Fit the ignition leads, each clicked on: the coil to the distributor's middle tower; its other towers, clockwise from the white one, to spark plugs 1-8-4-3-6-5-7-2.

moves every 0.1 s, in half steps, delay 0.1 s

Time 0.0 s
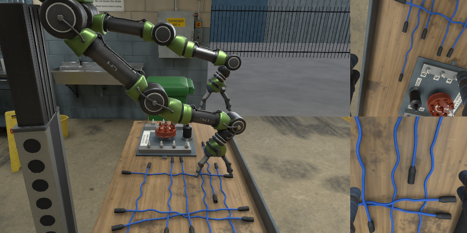C522 R546661490500600500598500520126t500425646i512574647m488574647e483574478 L553612559500600500402500480126t500575645i512426647m488426647e489525568

R496496500 L491496501
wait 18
L494496506499500498500
L509490522493500493500
L534478554485498483500
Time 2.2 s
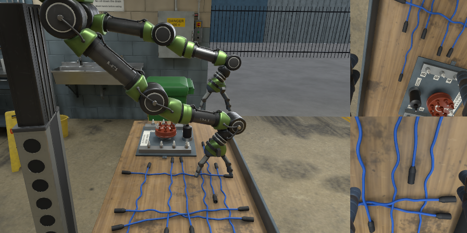C522 R546660491500600500598500520126t500425646i512574647m488574647e483574478 L553612559500600500402500480126t500575645i512426647m488426647e489525568

L561460594473498472500
L579442637467498459500e495508605
L587422677464500447500e492498627
L582406703466502439500e482492637
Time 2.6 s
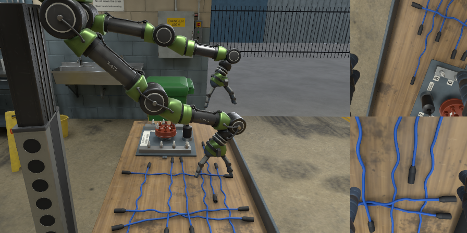C522 R546661490500600500598500520126t500425646i512574647m488574647e483574478 L564607572514598487403511479126t500575645i512426647m488426647e489527578

L566396716474502436500
L543394709482502438500
L521404680490502447500
L507426635496502460500
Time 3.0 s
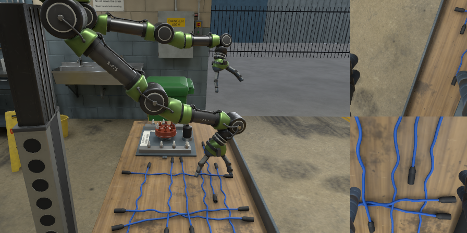C522 R546660491500600500598500520126t500425646i512574647m488574647e483575478 L578590608547584471412541476126t500575645i512426647m488426647e485526602

L498454579499502475500
L495476534
L494492506
L495496496502500499500
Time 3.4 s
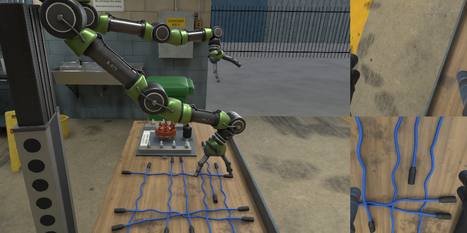C522 R546660491500600500598500520126t500425646i512574647m488574647e483575478 L580581626561573468421556476126t500575645i512426647m488426647e481526612

hold
hold
hold
R496506505502490496500t500502500i500498500m500498500 L490496495t500497500i500503500m500503500
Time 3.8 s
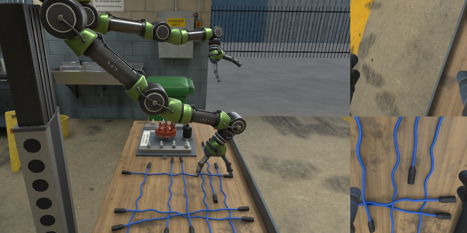C522 R546660491500600500598500520126t500425646i512574647m488574647e483575478 L580580627561573469421556476126t500575645i512426647m488426647e481525612

R496514509506480491500t500511500i500489500m500489500 Lt500489500i500511500m500511500
R494524518511464484500t500512500i500488500m500488500 Lt500488500i500512500m500512500
R490528525513450480500t500511499i500489499m500489499 Lt500489500i500511500m500511500
R482528532516434476500t500510499i500490499m500490499 Lt500489500i500511500m500511500
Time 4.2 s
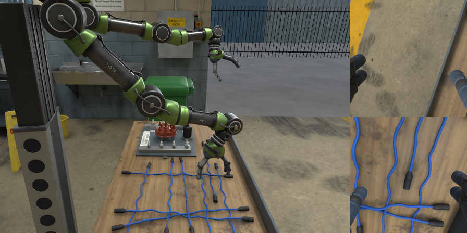C522 R546663493505600504594494533110t500436646i512563647m488563647e480577478 L580580627561573469421556476110t500564646i512437647m488437647e481526612

R475522539517424475500t500511500i500489500m500489500 Lt500489500i500511500m500511500
R464512544517416475500t500512500i500488500m500488500 Lt500489500i500511500m500511500
R456500546517412475500t500513500i500487499m500487499 Lt500489500i500511500m500511500
R446486546516412476500t500512496i500488495m500488495 Lt500489496i500511495m500511495
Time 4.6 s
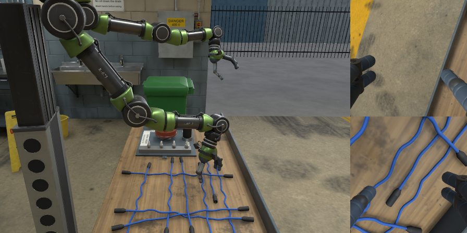C522 R542667500514597519568476569085t500448646i512550647m488550647e467587479 L580580627561573469421556476086t500552646i512449647m488449647e481526612

R438476544515410479500t500512490i500488489m500488489 Lt500489492i500511491m500511491
R432470542512410481500t500513485i500487486m500487486 Lt500488486i500513485m500513485
R429466542511410479500t500511488i500489489m500489489 Lt500488487i500512488m500512488
R428466540510412478500t500511493i500490494m500490494 Lt500489491i500511492m500511492
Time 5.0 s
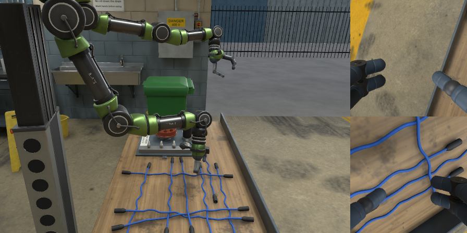C522 R532663509511593535520464591051t500465634i512533635m488533635e450595476 L580580626561573469421556476055t500537636i512465636m488465636e481526612

R428466540510412478500t500502500i500500499m500500499 Lt500489496i500510497m500510497
R429468542508410476500t500508496i500494497m500494497 Lt500494496i500504498m500504498
R430468543508410476500t500504499i500496499m500496499 Lt500497500i500503500m500503500
R430468546506410475500t500510495i500493497m500493497 Lt500493497i500505498m500505498
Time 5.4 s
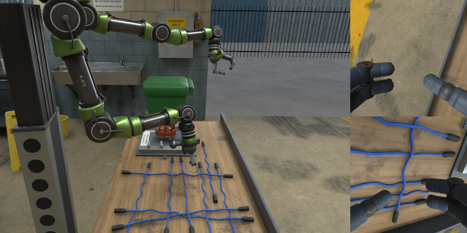C522 R520657516503590543466460585037t500473630i512527630m488527630e434600472 L580580626561573469421556476034t500526629i512475630m488475630e481526612

R426466548506412475500t500516491i500488495m500488495 Lt500486493i500511496m500511496
R424462552506412475500t500503499i500498500m500498500 Lt500498500i500502500m500502500
R422460553506412475500t500495503i500502502m500502502 Lt500504503i500498502m500498502
R421458554505412473500t500491506
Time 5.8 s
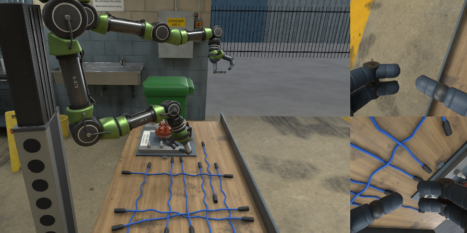C522 R507651525492589545423466554019t500483625i512519628m488519628e423601468 L580580626561573469421556476020t500518626i512481629m488481629e481526612

R420458553504412472500
R421462552504412469500
R427476546504418469500
R444518535504440476500
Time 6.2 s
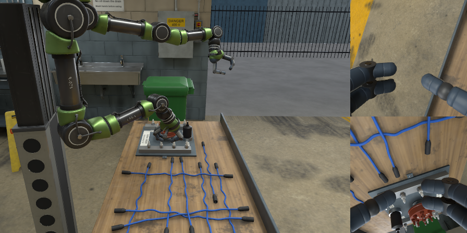C522 R493645535485591540402482506030t500476630i512523630m488523630e416601463 L580580626561573469421556476029t500524630i512478631m488478631e481526612

R464558525502464485500
R481576514503484493500
R490568506
R494542501
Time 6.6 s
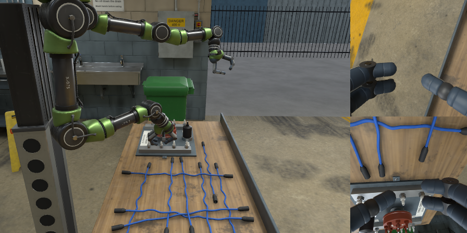C522 R487653539485591537402491483030t500476630i512523630m488523630e412601460 L580580626561573469421556476030t500524630i512477631m488477631e481526612

R497520499
hold
hold
hold
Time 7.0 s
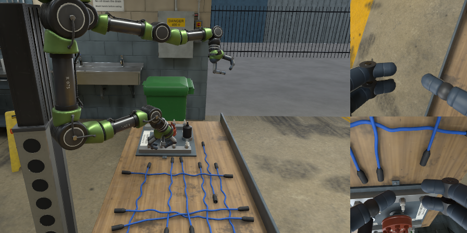C522 R487657539485591538402491483030t500476630i512523630m488523630e412601459 L580580626561573469421556476030t500524630i512477631m488477631e481526612

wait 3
R496498498
hold
hold
R499498498
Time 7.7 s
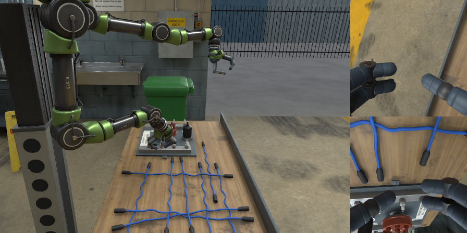C522 R487657539485591538402491483030t500476630i512523630m488523630e412601459 L580580626561573469421556476030t500524630i512477631m488477631e481526612

R499498498
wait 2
B502504497
B507515488
B514529476
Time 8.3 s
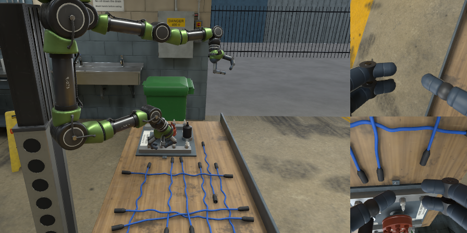C522 R487657539485591538402491484030t500476630i512523630m488523630e412601460 L581580626561573468421556477030t500524630i512477631m488477631e481526612

B521541467
B525549461
B526552459
B525549461
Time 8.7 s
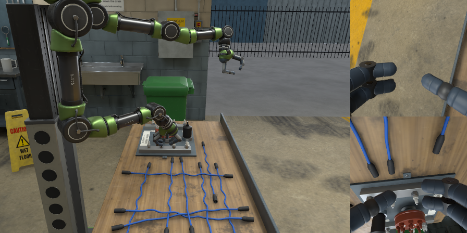C522 R495657548489591540401491494030t500476630i512523630m488523630e412601475 L596580625557573463419556484030t500524630i512477631m488477631e494525620

B521540468
B514527477
B506512489
hold
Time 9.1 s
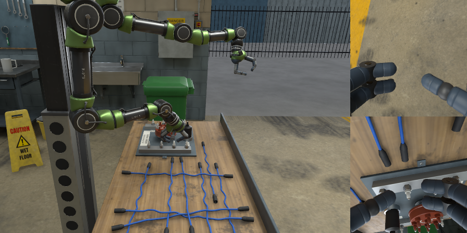C522 R503657557492591540400490502030t500476630i512523630m488523630e413601491 L611581625554573457417556491030t500524630i512477631m488477631e509526628

hold
hold
hold
hold
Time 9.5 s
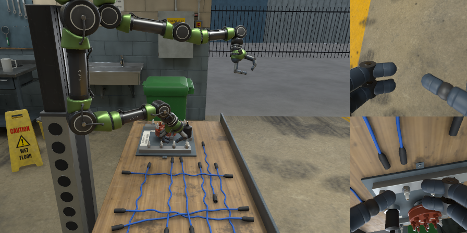C522 R501657554493591541400491502030t500476630i512523630m488523630e412601491 L609579622554573458418556492030t500524630i512477631m488477631e510526628

hold
hold
hold
hold
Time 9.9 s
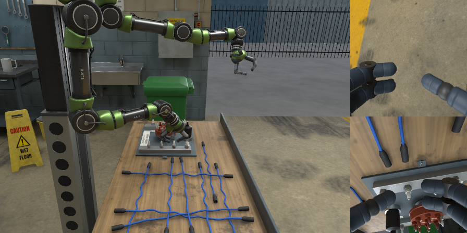C522 R503657556492591540400491502030t500476630i512523630m488523630e413601492 L610581625554573458418556491030t500524630i512477631m488477631e510526628

hold
hold
hold
R500502500 L494502499
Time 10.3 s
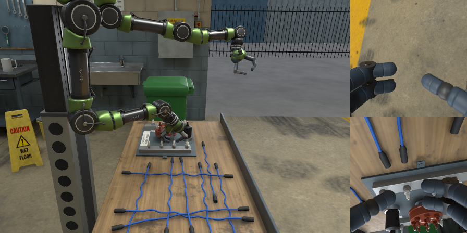C522 R502657555492591540400491502030t500476630i512523630m488523630e413601491 L610580623554573458418556491030t500524630i512477631m488477631e510526628

R497512499e503514501 L494512499e502508499
R497528499e503530501 L493528497e502524499
R496548498e503546501 L493544497e502536499
R499560498e504552502 L493558497e503540501
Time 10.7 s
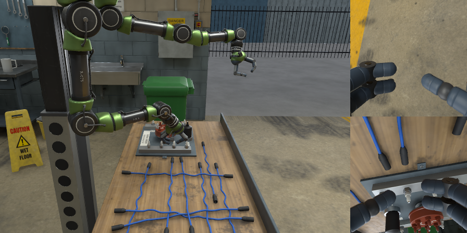C522 R502660556492591540400491502030t500476630i512523630m488523630e413603491 L610584624554573458418556491030t500524630i512477631m488477631e510528628

R499560498e504554502 L493558497e503542501
R499558498e504554502 L494556499e502542499
R497552499e503554501 L494550499e502548499
R497550499e503554501 L493548497e502550499
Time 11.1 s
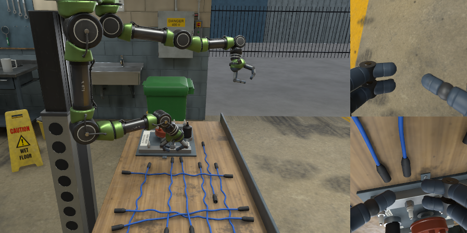C522 R502671556492591540400491502030t500476630i512523630m488523630e413612491 L610594624554573458418556491030t500524630i512477631m488477631e510536628

R497542499e503554501 L493540497e500556500
R499526498e503542501 L492526495e500542500
L493510497
hold
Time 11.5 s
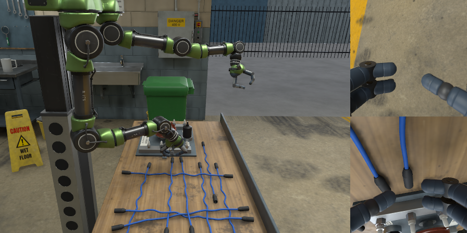C522 R502678556492591540400491502030t500476630i512523630m488523630e413621491 L610601624554573458418556491030t500524630i512477631m488477631e510545628

R497500499
hold
hold
R500516507
R501530516497500499500
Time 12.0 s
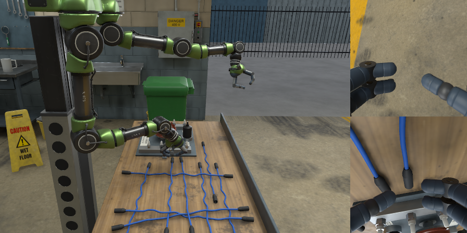C522 R502678556492591540400491502030t500476630i512523630m488523630e413622491 L610601624554573458418556491030t500524630i512477631m488477631e510546628

R499542522
R499542522
R497540518
R500536514499500498500
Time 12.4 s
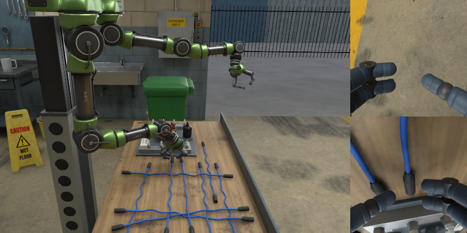C522 R502684559492592539400491502030t500476630i512523630m488523630e415622492 L610601624554573458418556491030t500524630i512477631m488477631e510546628

R497534511
R496530509
R496520505
hold
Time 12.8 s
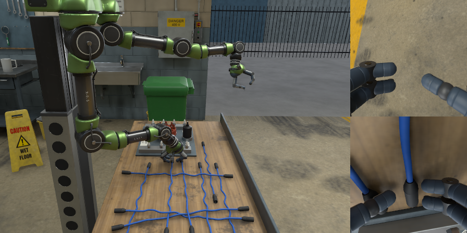C522 R502690561493592539400491502030t500476630i512523630m488523630e417622493 L610601624554573458418556491030t500524630i512477631m488477631e510546628

hold
hold
Rt500504500i500495500m500495500
hold
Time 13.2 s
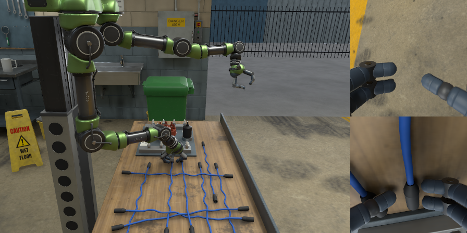C522 R502691562493592539400492502029t500477629i512523630m488523630e417622493 L610601624554573458418556491030t500524630i512477631m488477631e510546628

Rt500504500
Rt500504500i500495500m500495500
R497502499t500504501
Rt500504501i500496501m500495501
